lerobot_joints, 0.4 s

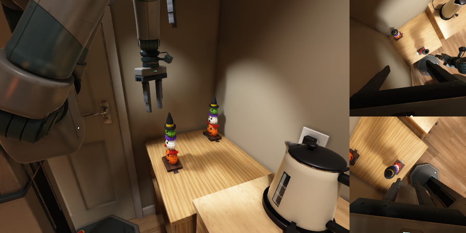R joints 145 12 -126 123 -45 53 140, 420 -36 361, 0 0 -100, -90 -44 0, 50. L joints 152 -16 147 48 33 109 140, 612 180 713, 6 -3 -100, -48 -88 0, 128. Torso joints 712. Base. Camera 253 -659 577, 36 85 -38, 92 -40 -3
{"right_j1.pos": 145.4, "right_j2.pos": 12.2, "right_j3.pos": -126.3, "right_j4.pos": 122.9, "right_j5.pos": -44.7, "right_j6.pos": 53.1, "right_j7.pos": 140.5, "right_grip.pos": 39, "left_j1.pos": 151.5, "left_j2.pos": -16.0, "left_j3.pos": 146.6, "left_j4.pos": 47.5, "left_j5.pos": 33.0, "left_j6.pos": 108.8, "left_j7.pos": 139.6, "left_grip.pos": 100, "t1.pos": 711.9, "forward.pos": 0.0, "left.pos": 0.0, "turn_left.pos": 0.0}

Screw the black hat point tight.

{"done": true}
